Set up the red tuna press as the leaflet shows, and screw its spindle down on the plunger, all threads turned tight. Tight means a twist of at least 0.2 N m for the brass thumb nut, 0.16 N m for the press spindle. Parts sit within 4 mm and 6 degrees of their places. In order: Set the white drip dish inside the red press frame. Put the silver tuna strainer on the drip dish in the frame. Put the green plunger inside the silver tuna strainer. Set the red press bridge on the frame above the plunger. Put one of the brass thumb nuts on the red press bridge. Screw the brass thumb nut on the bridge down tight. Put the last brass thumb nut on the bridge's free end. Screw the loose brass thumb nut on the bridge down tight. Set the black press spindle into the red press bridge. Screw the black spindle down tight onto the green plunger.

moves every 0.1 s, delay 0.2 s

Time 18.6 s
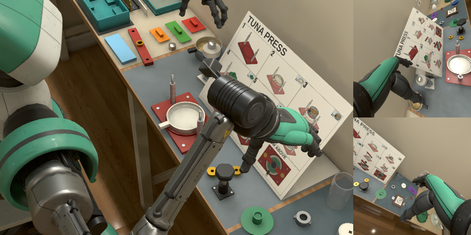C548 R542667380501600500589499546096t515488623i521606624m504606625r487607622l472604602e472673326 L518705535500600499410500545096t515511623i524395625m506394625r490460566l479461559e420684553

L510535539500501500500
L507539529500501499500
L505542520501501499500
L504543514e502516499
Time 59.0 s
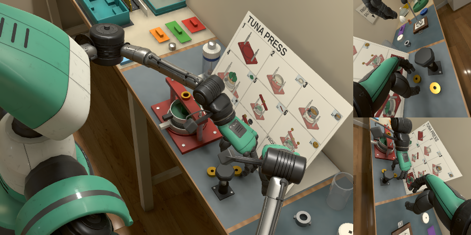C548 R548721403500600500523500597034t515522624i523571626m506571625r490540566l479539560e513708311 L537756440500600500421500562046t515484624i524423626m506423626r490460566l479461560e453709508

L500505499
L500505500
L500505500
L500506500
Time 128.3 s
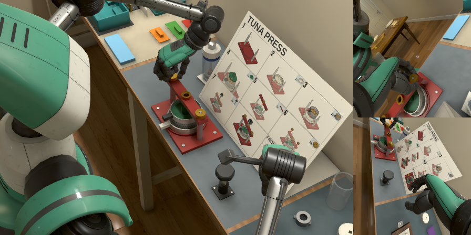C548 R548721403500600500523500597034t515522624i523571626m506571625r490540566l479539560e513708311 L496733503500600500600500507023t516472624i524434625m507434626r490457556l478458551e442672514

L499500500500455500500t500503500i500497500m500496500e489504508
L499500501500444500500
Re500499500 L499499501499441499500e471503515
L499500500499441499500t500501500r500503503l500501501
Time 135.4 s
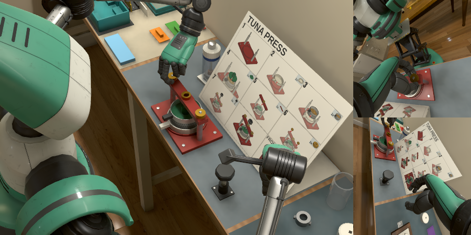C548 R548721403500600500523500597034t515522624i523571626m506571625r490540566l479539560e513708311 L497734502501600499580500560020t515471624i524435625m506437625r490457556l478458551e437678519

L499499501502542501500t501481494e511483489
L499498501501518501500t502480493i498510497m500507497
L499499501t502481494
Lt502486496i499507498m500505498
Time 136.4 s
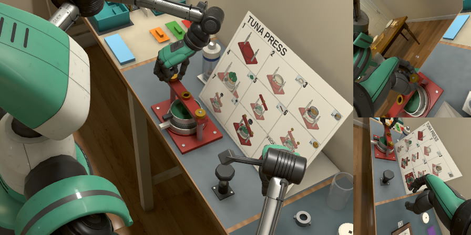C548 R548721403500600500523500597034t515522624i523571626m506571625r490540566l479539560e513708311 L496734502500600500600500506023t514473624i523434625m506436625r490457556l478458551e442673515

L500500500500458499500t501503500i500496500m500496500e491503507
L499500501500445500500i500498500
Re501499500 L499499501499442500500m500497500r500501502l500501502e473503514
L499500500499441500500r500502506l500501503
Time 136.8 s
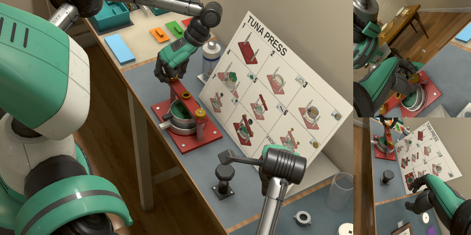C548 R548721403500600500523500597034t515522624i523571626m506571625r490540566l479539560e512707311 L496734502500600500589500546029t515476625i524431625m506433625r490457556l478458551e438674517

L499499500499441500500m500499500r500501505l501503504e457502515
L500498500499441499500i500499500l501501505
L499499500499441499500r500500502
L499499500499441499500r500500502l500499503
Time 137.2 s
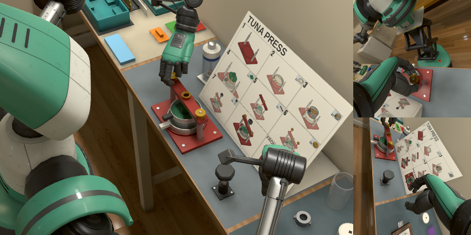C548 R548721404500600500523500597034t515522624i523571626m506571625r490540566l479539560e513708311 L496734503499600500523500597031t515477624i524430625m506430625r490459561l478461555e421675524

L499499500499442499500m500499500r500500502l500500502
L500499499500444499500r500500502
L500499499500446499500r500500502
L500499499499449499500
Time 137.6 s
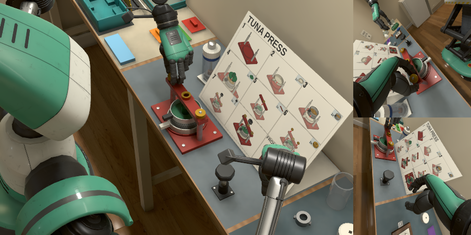C548 R548721404500600500523500597034t515522624i523571626m506571625r490540566l479539560e513708311 L496734503499600500441499581032t515477624i524430625m506430625r490459564l478460559e400680526

L500499498499452499500r500501501
L500500498499453500500
L500500499500453500500r500501501
L500500500500452500500e510497502
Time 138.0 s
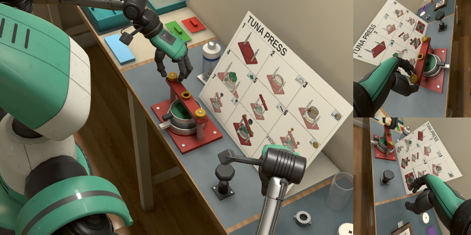C548 R548721403500600500523500597034t515522624i523571626m506571625r490540566l479539560e513708311 L496734503499600500402499520032t515477624i524430625m506429625r490459565l478461559e390684525

L501499500500449500500e524493504
L501500500500445500500
L501500500500442500500
L500501500500441501500
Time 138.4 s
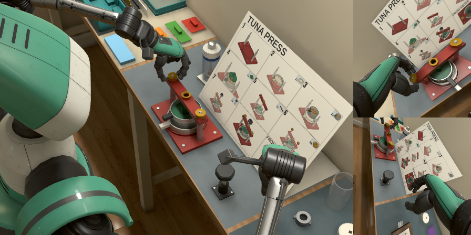C548 R548720404500600500523500597034t515522624i523571626m506571625r490540566l479539560e513707311 L496733503500600499414499449032t515477624i524430625m506429625r490460566l478461559e398681526

L500500500500441501500e561474489
L500500499500441502500
L500499500500441502500e555480480
L499501499500441502500e546477477
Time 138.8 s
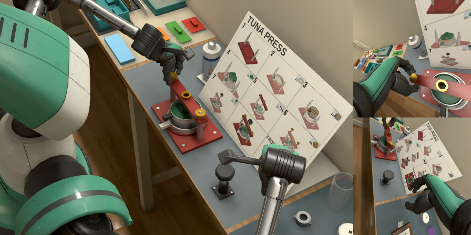C548 R548721404500600500523500597034t515522624i523571626m506571625r490540566l479539560e513707311 L496734503501600499482499402032t515477624i524430625m506429625r490460566l478461559e422672522

L499499500500441502500e540476474
L499499499500441501500e532483477
L500499499500454501500e521488483
L500499500500478501500
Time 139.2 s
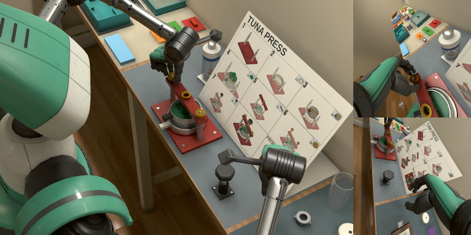C548 R548721403500600500523500597034t515522624i523571626m506571625r490540566l479539560e513707311 L496734503500600500563500423032t515477624i524430625m506429625r490460566l478461559e438663513

hold
L499500500499500500500
hold
Lt500495500i500504500m500504500
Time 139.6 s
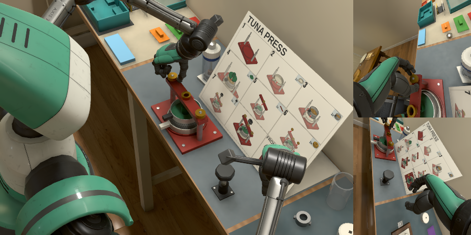C548 R548721403500600500523500597034t515522624i523571626m506571625r490540566l479539560e513707311 L496733503500600500584501445032t515477624i524430625m506429625r490460566l478461559e441662511

L500500500500501500500
Lt500495500i500504500m500504500
Lt500500499i500504501m500504501
L500499500500502500500t500499499i500501500m500501500
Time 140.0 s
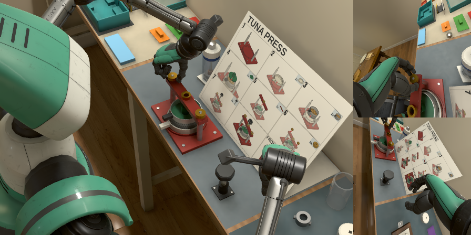C548 R548721403500600500523500597034t515522624i523571626m506571625r490540566l479539560e513707311 L496734503500600500583500445026t515474625i524433625m506433625r490460566l478461559e441662511

L500499500500504500500t501486496i499504498m500504498r500500499l501500499
L500500500500516500500t503473491i498510496m499510495r500500497l501500497
L499500500500537499500t504466486i498515494m499514493
L498499500500553499500t503468487i498515495r500500497l501500497e473493510
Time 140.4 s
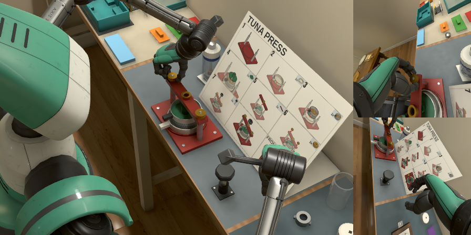C548 R548721403500600500523500597034t515522624i523571626m506571625r490540566l479539560e513707311 L496734503500600500580500440021t515472624i523435625m506436624r490460565l479461559e440662511

L498499501501558500500r500500497
L499499501501558500500i498515495m500513495l500500498e459499515
L499499500500558500500m500512495r500500497l500500498e451514521
L499499500500559500500t502471488i498514495l500500498e444533525
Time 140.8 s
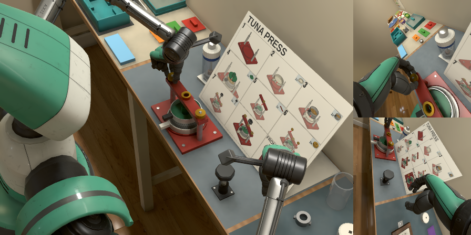C548 R548721403500600500523500597034t515522624i523571626m506571625r490540566l479539560e513707311 L496734502500600500517500401019t516470624i523435625m506437624r490460561l479461555e426660516

L499499500500559499500t501473489m500512495r500499497l500499498
L500499500500558499500t501475490i498513496m500511495l500499498
L500499500501556499500t500476491m500510496r500499498
L500499500500554499500t500477492i499512497r500499499l500499499
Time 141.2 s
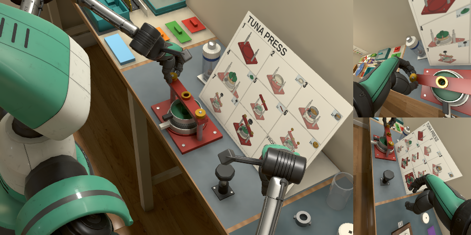C548 R548721404500600500523500597034t515522624i523571626m506571625r490540566l479539560e513707311 L496734503499600499436499423019t516469624i523435625m506436624r490460558l479460553e403674525

L500499500500551499500
L500499500500548499500t501478492r500499499l500499499
L500499499500547499500t502479493i498510497m500510496r500499499
L500499500500547499500t502480493i498509497m500509496r500499499
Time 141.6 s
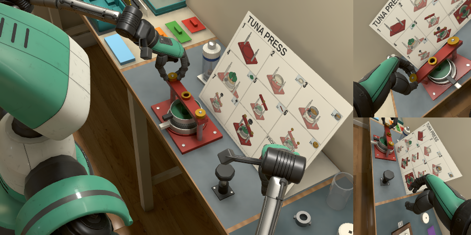C548 R548721404500600500523500597034t515522624i523571626m506571625r490540566l479539560e513707311 L496734503499600500401499490019t514470624i524435625m506435625r490459557l478459551e390684525

L500499500501548499500t502481494r499498499
L500499499501550500500
L500499499500553500500t501479493i499511497
L500499499500556500500
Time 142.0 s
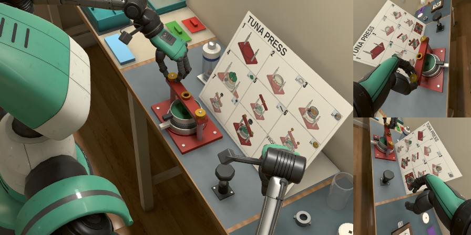C548 R548721404500600500523500597034t515522624i523571626m506571625r490540566l479539560e513707311 L496734503500600501417499556019t515470624i523435625m506436624r490457556l478458551e396683526

L500499499500558500500t502478492m500510496
L500499499500559500500
L500499498500559500500e553496491
L499499498501559500500t502479493i498510497e550492487
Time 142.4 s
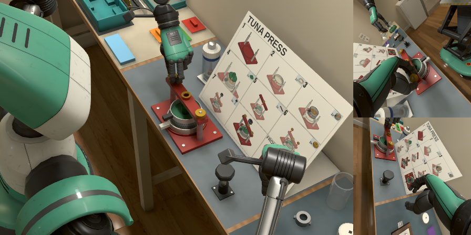C548 R548721404500600500523500597034t515522624i523571626m506571625r490540566l479539560e513707311 L496734503500600500485500599019t514470624i524436625m506436624r489457556l478458551e416681526

L499499499501559500500e544489484
L499499499501559500500t502479493i498509497m499508497
L499499499502559500500e530493485
L498499499502558500500t501480493m500507497e524484485
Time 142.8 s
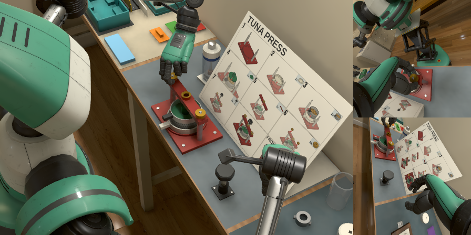C548 R548721404500600500523500597034t515522624i523571626m506571625r490540566l479539560e513707311 L496734503501600499566501575019t515470624i524436625m506436624r489457556l478458551e435679520

L498499499502551500500e514479486
L498499500502530501500
Lt500479493
L498499500501502500500
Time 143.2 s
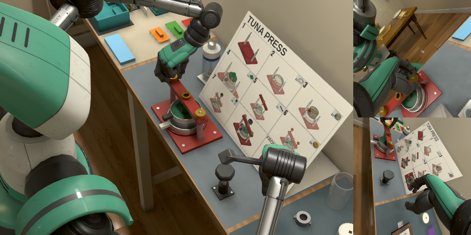C548 R548721404500600500523500597034t515522624i523571626m506571625r490540566l479539560e513707311 L496734502500600499600500509020t516471624i524435625m506437624r489457556l478458551e442673515

hold
hold
L499499499500500500500
hold
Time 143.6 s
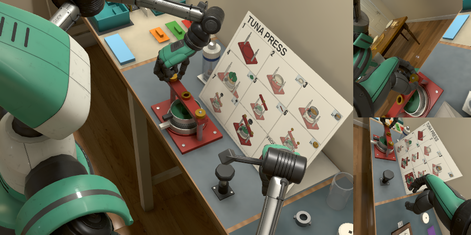C548 R548721404500600500523500597034t515522624i523571626m506571625r490540566l479539560e513707311 L496734502499600499600501505020t516471624i524436625m506437624r489457556l478458551e442673514

hold
hold
L498499500502499499500t499484495i499507498m500505498
L498499501502498499500t500495498i500502499m500502499
L498499501501497499500t500501500i500499500m500499500
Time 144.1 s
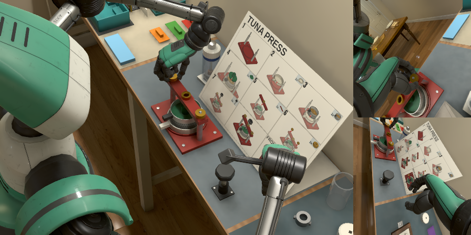C548 R548721404500600500523500597034t515522624i523571626m506571625r490540566l479539560e513707311 L496734502499600498600501505020t516471624i524435625m506436624r489457556l478458551e442673514

L498499501501492499500t500501500i500499500m500499500
L499499500501474500500t500501500i500498500m500498500
L499500501500455500500t500501500i500497500m500497500e488503508
L499500502500446500500t500502500i500496500m500497500
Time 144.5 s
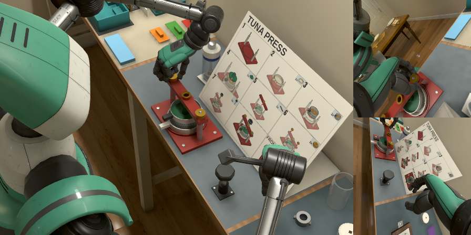C548 R548721403500600500523500597034t515522624i523571626m506571625r490540566l479539560e513707311 L496734502500600500599500515024t516474624i524434625m506435624r489457556l478458551e441674515

L499499502500444500500i500498500e473503514
L499499501500443500500t500502500m500499500r500501501l500500501
Re500499499 L499499500500443499500m500498500r500502504l500502504e458502515
L499500500499444499500i500499500r500501503l500501503
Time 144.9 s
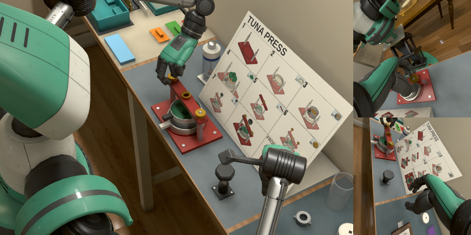C548 R548720404500600500523500597034t515522624i523571626m506571625r490540566l479539560e512707311 L496734503499600500560500580029t516476624i524431625m506432624r489457556l478458551e431675521

L499500500499444499500m500498501r500501506l501502505e449505511
L499499500499444500500l501500503
L499499500499444500500l500499503
L499499500500445499500r500500502l500500502
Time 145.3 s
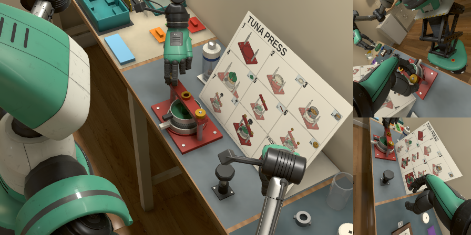C548 R548721404500600500523500597034t515522624i523571626m506571625r490540566l479539560e513707311 L496734503499600500482500598032t515477624i524430625m506430625r490459561l478460556e411677525

L500500499500446499500r500500502
L500500499500449499500
L500499499500452499500r500500501l501500501
L500499499500454499500r500501501
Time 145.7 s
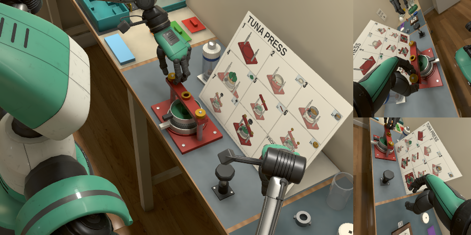C548 R548720403500600500523500597034t515522624i523571626m506571625r490540566l479539560e513707311 L496734503499600500417499556032t515477624i524430625m506429625r490459564l478460558e393682525

L500499499500454499500l501500501
Re500500501 L500500499500453500500l500501501e506500501
L500500500500450500500
L501500500499448500500
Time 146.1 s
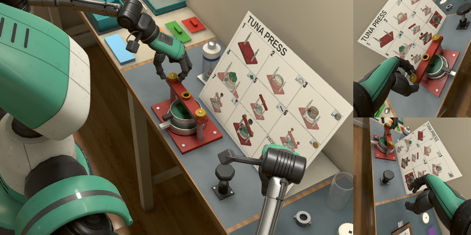C548 R548721403500600500523500597034t515522624i523571626m506571625r490540566l479539560e513707311 L496734503499600500400499491032t515477624i524430625m506429625r490460566l479460559e391683525

L501499500500446500500
L500500500500444501500e554474497
L500500500500444501500e558471491
L500500500500444501500e557473486
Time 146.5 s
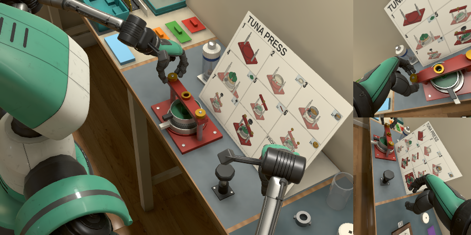C548 R548721404500600500523500597034t515522624i523571626m506571625r490540566l479539560e513707311 L496734503500600499435499424032t515477624i524430625m506429625r490460566l478461560e407676525

L500500500500444501500
L500500500500444502500e549490483
L499501500500444502500e543483478
L499500499500447502500e535483478
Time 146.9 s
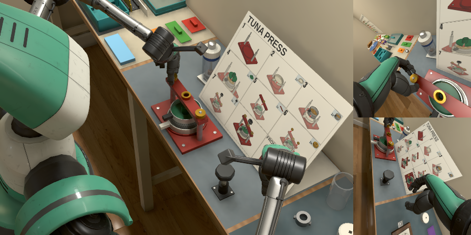C548 R548721403500600500523500597034t515522624i523571626m506571625r490540566l479539560e513707311 L496734503501600499511499401032t515477624i524430625m506429625r490460566l478461560e429668519

L500499499500467501500
L500499500499488501500
L499500500499498500500
hold
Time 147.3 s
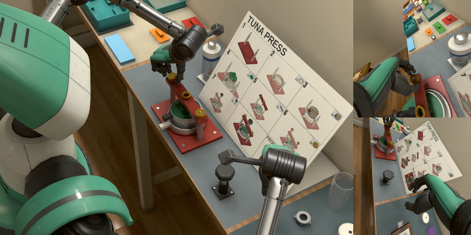C548 R548721403500600500523500597034t515522624i523571626m506571625r490540566l479539560e513707311 L496734503500600500566500425032t515477624i524430625m506429625r490460566l478461560e438664514

hold
Lt500498500i500502500m500503500
L500499500500501500500t500492500i500507500m500509500
Lt500489500i500511500m500512500
